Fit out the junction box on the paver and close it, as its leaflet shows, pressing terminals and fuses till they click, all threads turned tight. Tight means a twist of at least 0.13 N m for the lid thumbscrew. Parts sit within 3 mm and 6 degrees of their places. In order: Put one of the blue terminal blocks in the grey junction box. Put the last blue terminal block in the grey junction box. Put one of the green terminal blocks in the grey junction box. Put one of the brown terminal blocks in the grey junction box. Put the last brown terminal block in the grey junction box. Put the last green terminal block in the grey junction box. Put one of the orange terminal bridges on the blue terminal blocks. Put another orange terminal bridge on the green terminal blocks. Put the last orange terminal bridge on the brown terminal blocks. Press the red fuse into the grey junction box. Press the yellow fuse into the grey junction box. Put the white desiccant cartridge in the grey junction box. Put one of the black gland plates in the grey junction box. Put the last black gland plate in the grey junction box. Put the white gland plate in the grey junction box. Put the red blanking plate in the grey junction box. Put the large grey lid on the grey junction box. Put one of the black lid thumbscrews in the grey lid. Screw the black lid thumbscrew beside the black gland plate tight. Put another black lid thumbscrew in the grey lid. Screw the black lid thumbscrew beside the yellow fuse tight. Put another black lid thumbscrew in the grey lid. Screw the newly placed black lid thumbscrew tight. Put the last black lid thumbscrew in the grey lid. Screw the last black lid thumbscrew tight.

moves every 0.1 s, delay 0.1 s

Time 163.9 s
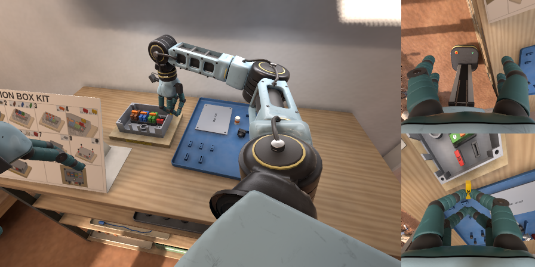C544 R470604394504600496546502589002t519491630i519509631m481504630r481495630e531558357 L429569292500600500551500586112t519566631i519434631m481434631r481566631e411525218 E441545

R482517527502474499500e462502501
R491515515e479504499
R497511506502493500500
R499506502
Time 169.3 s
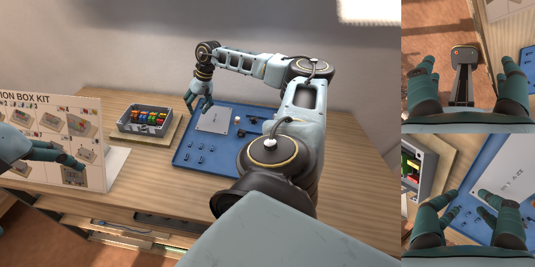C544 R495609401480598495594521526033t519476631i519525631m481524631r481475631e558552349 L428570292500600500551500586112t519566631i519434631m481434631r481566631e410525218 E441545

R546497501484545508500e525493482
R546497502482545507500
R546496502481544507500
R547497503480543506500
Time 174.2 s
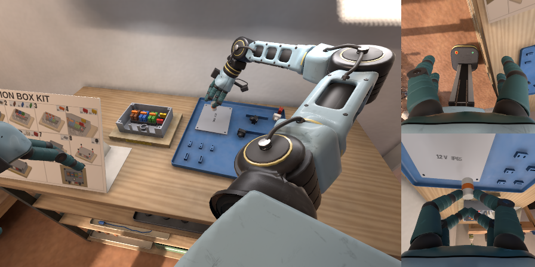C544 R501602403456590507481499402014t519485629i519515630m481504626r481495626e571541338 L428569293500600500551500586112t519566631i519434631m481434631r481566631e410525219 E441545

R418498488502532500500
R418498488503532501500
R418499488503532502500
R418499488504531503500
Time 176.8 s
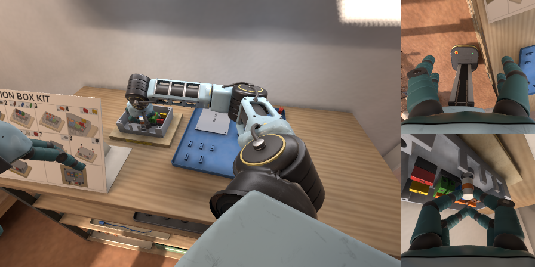C544 R437615395470582548413497451014t519485629i519515630m481504626r481495626e530572355 L429570293500600500551500586112t519566631i519434631m481434631r481566631e411525219 E441545

R500510498
R501509499
R501506499
hold
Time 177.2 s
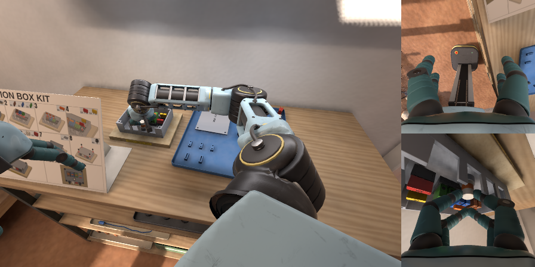C544 R437618395469582548413497451014t519485629i519515630m481504626r481495626e530572355 L429569293500600500551500586112t519566631i519434631m481434631r481566631e411525219 E441545

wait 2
R500500499
Rt500522490i500464477m500475482r500525482
R500499499t500508497i500486494m500491495r500509495
Rt500499500i500501500m500501500r500499500
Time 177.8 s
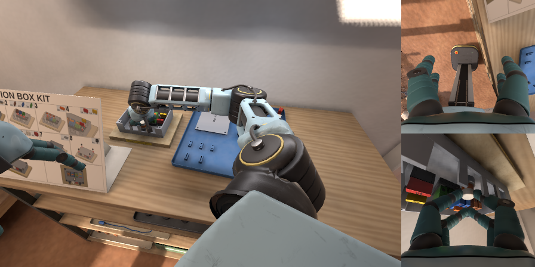C544 R437618395470582548413497451017t519483629i519517630m481506627r481493627e530572355 L429570293500600500551500586112t519566631i519434631m481434631r481566631e411525219 E441545

Rt500497500i500503500m500503500r500497500
Rt500496500i500504500m500504500r500496500
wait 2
Rt500500501i500502500m500508502r500493502
R501497498t500499501m500510503r500490503
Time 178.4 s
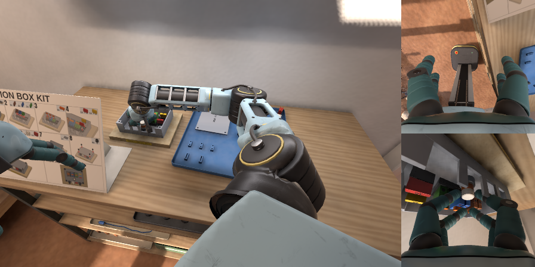C544 R437618395469582548413497451024t519480629i519520630m481509627r481490627e530572355 L429570293500600500551500586112t519566631i519434631m481434631r481566631e411525219 E441545

R501491498t500498502i500502501m500511504r500490504
R501484498t500499501i500501501m500507503
R504476499m500504502r500496502
R510472499500499499500m500502501
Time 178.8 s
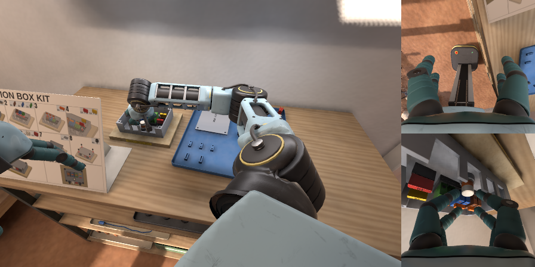C544 R437616395469582548413497451027t519479631i519522631m481520630r481481630e530572355 L429569293500600500551500586112t519566631i519434631m481434631r481566631e411525219 E441545

R528473498499497498500
R547477498498494496500m500501500r500499500
R564485497497491495500
R574492497496489494500
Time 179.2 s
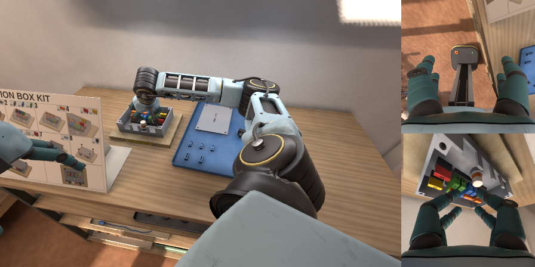C544 R446608395469583547415498447027t519479631i519522631m481521631r481479631e536567355 L429570293500600500551500586112t519566631i519434631m481434631r481566631e411525219 E441545

R579496496495488494500
R581498496495488494500
R581499496495488494500e554442464
R581498496495488494500
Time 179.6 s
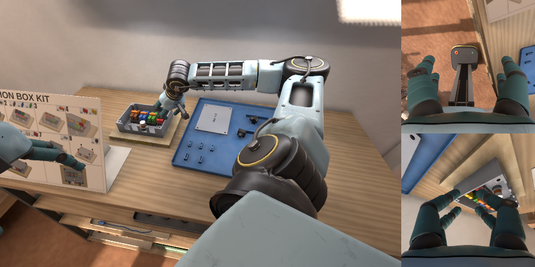C544 R469607394469587539422501437026t519479631i519522631m481521631r481479631e556551350 L429569293500600500551500586112t519566631i519434631m481434631r481566631e411525219 E441545

R582499496495488495500
R583499496495488495500
R583499497496488495500
R582499496496488495500
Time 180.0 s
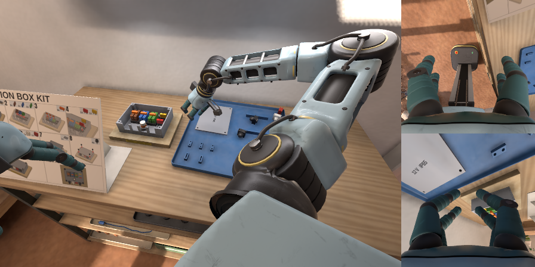C544 R494607393470590531431502427026t519479631i519522631m481521631r481479631e570535337 L428570293500600500551500586112t519566631i519434631m481434631r481566631e411525219 E441545

R582500496496488496500e527492460
R581503496496488496500e525501463
R577511496496488497500
R569519496496488497500
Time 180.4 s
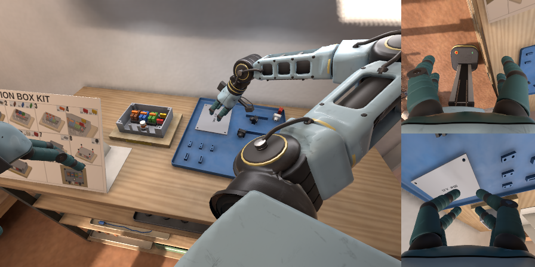C544 R521608393470593523442502418026t519479631i519522631m481521631r481479631e581531322 L428569293500600500551500586112t519566631i519434631m481434631r481566631e410525219 E441545

R552525496496490497500
R533527497497493498500
R517521498
R507514498500498499500
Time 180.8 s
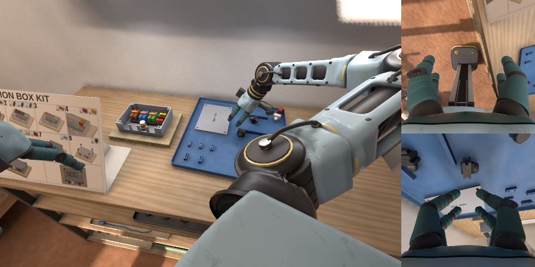C544 R534616392470594517450499413026t519479631i519522631m481521631r481479631e583534320 L428569293500600500551500586112t519566631i519434631m481434631r481566631e410525219 E441545

hold
hold
hold
hold
